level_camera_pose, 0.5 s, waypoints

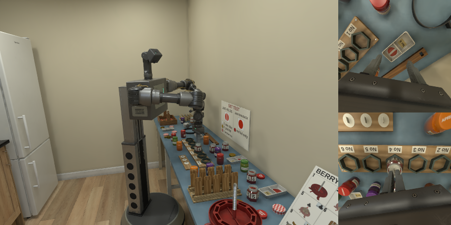R 202 582 1475, 0 100 0, -40 0 92, 6. L 257 560 1826, 0 100 0, 71 0 70, 68. Base. Camera 692, -1 22 97, 100 5 0
R550646619500600500460500592006 L564640706500600500571500570068 B500500500

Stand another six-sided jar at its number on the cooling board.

R550633619500600500460500592008
